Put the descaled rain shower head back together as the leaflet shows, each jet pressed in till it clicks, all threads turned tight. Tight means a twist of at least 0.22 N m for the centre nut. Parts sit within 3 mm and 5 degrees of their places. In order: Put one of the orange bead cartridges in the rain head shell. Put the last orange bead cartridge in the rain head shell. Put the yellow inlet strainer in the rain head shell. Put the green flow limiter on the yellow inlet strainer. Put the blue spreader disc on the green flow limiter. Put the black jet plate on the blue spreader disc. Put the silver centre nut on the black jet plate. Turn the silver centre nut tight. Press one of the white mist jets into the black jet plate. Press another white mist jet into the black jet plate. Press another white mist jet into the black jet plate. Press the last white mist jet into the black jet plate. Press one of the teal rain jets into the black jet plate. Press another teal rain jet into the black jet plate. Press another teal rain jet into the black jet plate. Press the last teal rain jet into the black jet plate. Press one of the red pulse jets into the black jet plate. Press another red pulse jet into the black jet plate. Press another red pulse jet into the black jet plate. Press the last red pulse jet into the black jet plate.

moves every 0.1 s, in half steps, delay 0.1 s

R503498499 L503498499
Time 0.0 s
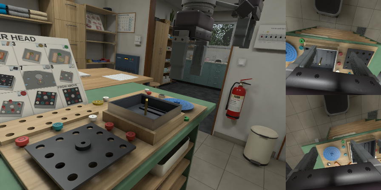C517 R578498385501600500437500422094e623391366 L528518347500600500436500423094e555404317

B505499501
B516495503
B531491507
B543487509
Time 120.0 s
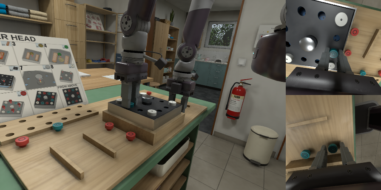C517 R539563398500600500581500441038e557439396 L495549370500600501441501419024e517429351

L503510499
L503502499
L503500499
R503498499
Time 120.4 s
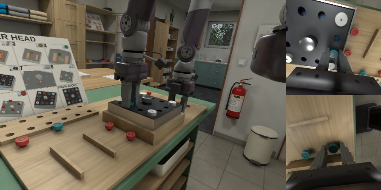C517 R538564399500600500581500441038e557439396 L495549370500600501441501419024e517428351

hold
hold
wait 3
R501498498
hold
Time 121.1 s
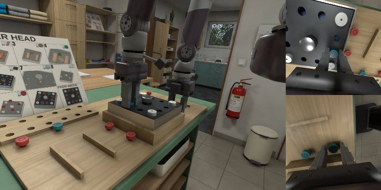C517 R539564399500600500581500441038e557439396 L495549370500600501441501419024e517428351

hold
hold
R502498501500500500475 L503498499500500500510
L503498499500500500506
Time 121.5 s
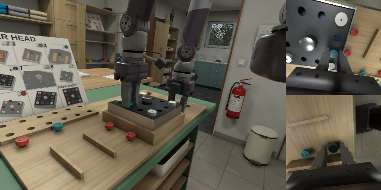C517 R538564398500600500581500441033e557439396 L495549370500600501441501419024e517428351

hold
hold
R503484499 L503486499
R503456499 L500462500
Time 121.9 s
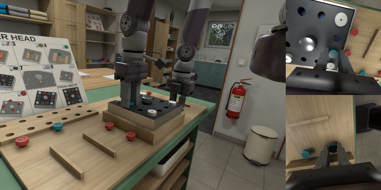C517 R538563398500600500581500441024e557439396 L495548370500600501441501419030e517428351

R496426494 L478452490500500500507
R483398488 L439464474
R461404473 L407488463
R430432458 L394510458
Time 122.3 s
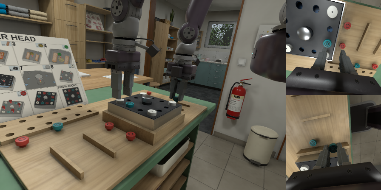C517 R536546397499600500581501441024e562426394 L486541367500600501441501419037e516424346

R424470456 L388524456
R449506469 L390528457
R476522483 L396528459
R496522494 L405528462
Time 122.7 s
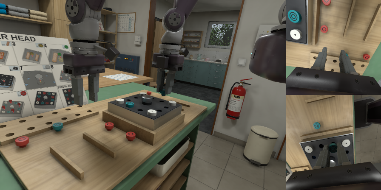C517 R523541390501600500581499441024e560425389 L465545359501600501441502419037e504433340

R504514499 L426530470
L455530482
L478524490
hold
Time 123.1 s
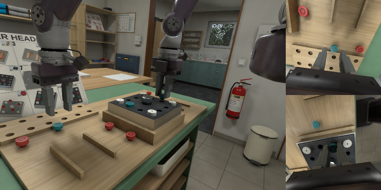C517 R522545389500600500581500441024e559428389 L448552353501600501441502419037e495446336

hold
L504498501
hold
hold
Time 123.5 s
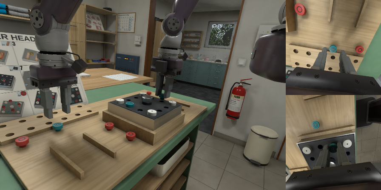C517 R522545389500600500581500441024e559428389 L447553353501600501441501419037e495448336

R500504500 L502522501
R500510500 L504542501
R500516500 L504542499
R503518499 L502530501
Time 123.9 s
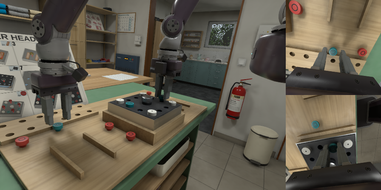C517 R522546389500600500581500441024e558429389 L447559353501600501441501419037e494452336

R504518499 L502518501
R502520501 L504510501
R502518501
R502524501
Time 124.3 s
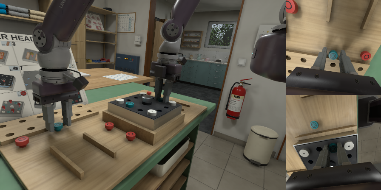C517 R522549389500600500581500441024e557431389 L448563353500600501441501419037e493456336

hold
hold
R502510501
R502500501
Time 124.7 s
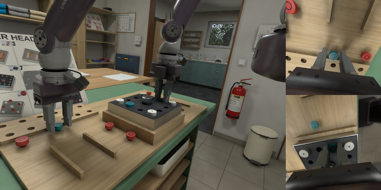C517 R522549389500600500581500441024e557432389 L448563353500600501441501419037e493457336

R502498501
R502498501499500502500
hold
hold
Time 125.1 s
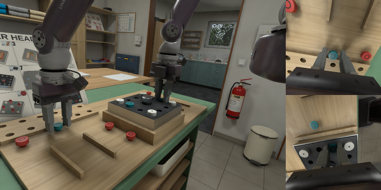C517 R522549389500600500581500441024e557431389 L447563353500600501441501419037e493456336

R502498501500500500510 L503498499500500500475
R502498501500500500506
hold
hold
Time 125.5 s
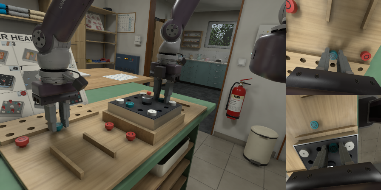C517 R522549389500600500581500441033e557431389 L447563353501600501441501419024e493456336

R504494499 L504492501
R504470501 L512468502
R502448511500500500506 L524440504
R501452545 L555424511
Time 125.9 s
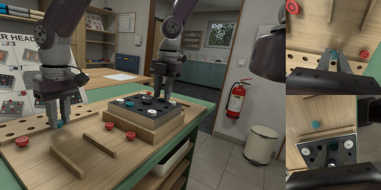C517 R522545389500600500581500441030e558429389 L448559353500600501441501419023e494453336

R501476577 L589422519
R500520589 L615434524
R499560580 L625454525
R499566551 L629470524
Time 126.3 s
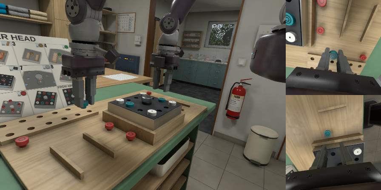C517 R522544404501600499581499441036e560427397 L468545357499600501441500419023e504433338

R500552523 L634476524
R502526507 L636480523
L634484522
L634488524
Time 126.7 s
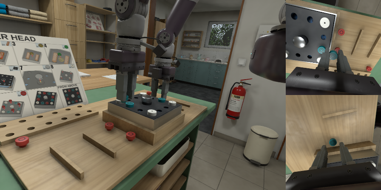C517 R521553409501600499581499441036e556436402 L496540361499600501441500419023e518420343

L623496524
L590512517
L552524510
L524526504
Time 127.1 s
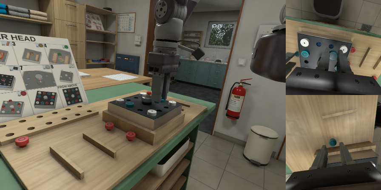C517 R522553409500600500581499441036e556436402 L516540365499600501441500419023e531416349

L508520501
L503510499
L503502499
hold
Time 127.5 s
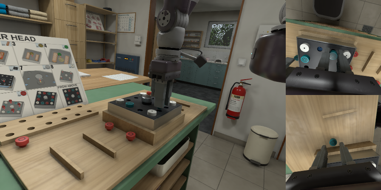C517 R521554409501600500581499441036e556436402 L519545365501600501441501419023e530420351

hold
R502522501 L503504499
R500544500 L503510499
R502546501 L502514501
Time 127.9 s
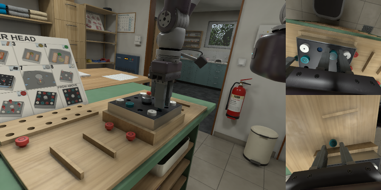C517 R521557409501600500581499441036e555437402 L519545365501600501441501419023e530420351

R502532501 L500516500
R503518499 L503518499
R503510499 L503518499
L503518499
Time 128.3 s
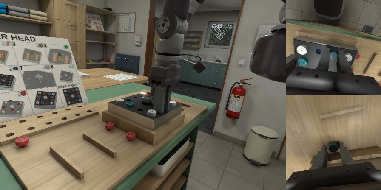C517 R521563409501600500581499441036e553444403 L519548365500600501441501419023e529423353

L503522499
L503524499
L503520499
L503510499
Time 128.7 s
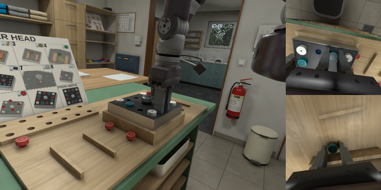C517 R522564409500600500581500441036e553445403 L519549365499600502441501419024e529424353

L503500499
L503498499
hold
hold
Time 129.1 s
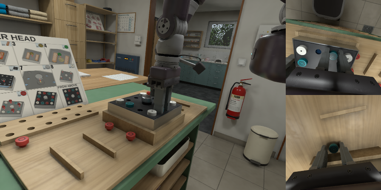C517 R521564410501600500581499441036e553445403 L519549365501600501441501419024e529423353

hold
R503498499500500500476 L503498499500500500510
L503498499500500500506
hold
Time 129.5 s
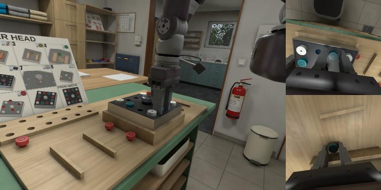C517 R521564410500600500581499441025e553444403 L519549365500600501441501419032e529423353

L503498499
R502496501 L503494499
R502472501 L500472500
R501442498 L492450497500500500507
R499410496 L458450481
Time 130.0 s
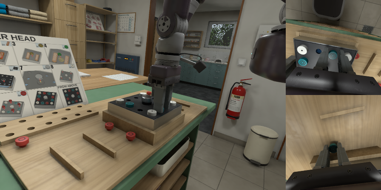C517 R521561410500600500581499441024e554442403 L519546365501600501441501419030e530421352

R493394491500502500500 L422466464
R464412470500506500500 L399486456
R432442446498510499500 L389504454
R415480434499510497500 L385512453
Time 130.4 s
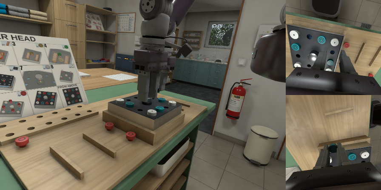C517 R520544408499600500580501440024e558428399 L508539361501600501441502419037e524417343

R417506435500510500500 L388512452
R438518448499508502500 L390512452
R465520468499506502500 L391510453499500504500
R486520486 L391510453
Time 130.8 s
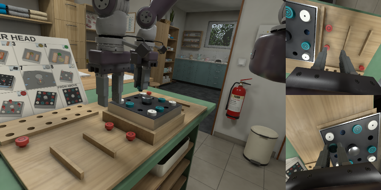C517 R501541395501600500575499434024e551436392 L480542350502600501441502419037e511423335

R499516497 L393510456
R504508501 L391512455
L391514455
R502500501 L399522456
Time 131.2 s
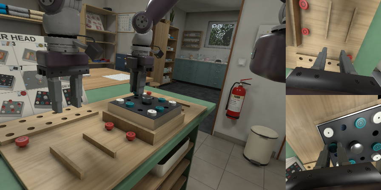C517 R499545393500600500574500433024e550440391 L456544341501600501441502419037e499434329

L410530460
L441536475
L472536488
L491522497
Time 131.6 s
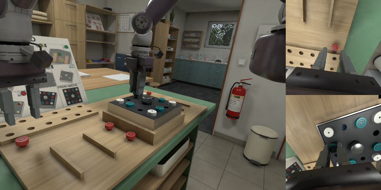C517 R499545393500600500574500433024e550440391 L438549334501600501441502419037e491450324

hold
hold
hold
R503504499 L504522501
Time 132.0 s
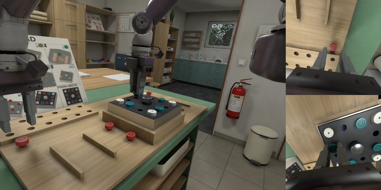C517 R499545393500600500574500433024e550440391 L436553333500600501441501419037e490453324

R502508501 L504542501
R502514501 L504542501
R502516501499500502500 L504528501
R503518499 L504518501
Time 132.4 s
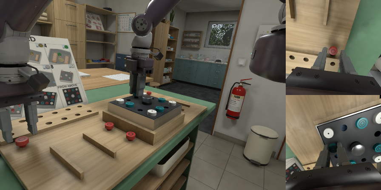C517 R499547393501600500574500433024e549441391 L436559333500600501441501419037e489459324

R503516499 L504510501
R503520499
R502524501
hold
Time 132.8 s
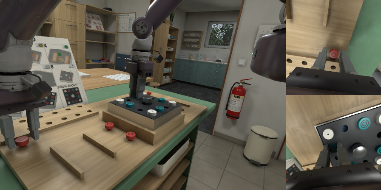C517 R499549393499600500574500433024e549443391 L437563334500600501441501419037e489462324

hold
R502512501
R503502499
R503500499
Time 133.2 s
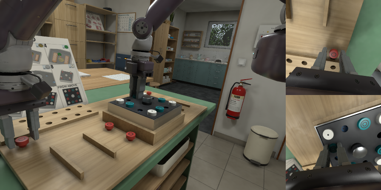C517 R499549393500600500574500433024e549443391 L436563334500600501441501419037e489462324

hold
hold
L503496499
hold
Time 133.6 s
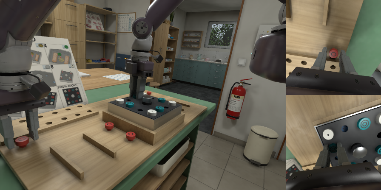C517 R499549393500600500574500433024e549443391 L436563334500600501441501419037e489461324

hold
R502498501
hold
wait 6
R504498501500500500510 L502498501500500500475
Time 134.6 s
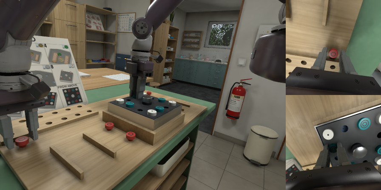C517 R499549393500600500574500433024e549443391 L436563333500600501441501419037e489461324

R504498501500500500507
hold
hold
R503492499 L506492502
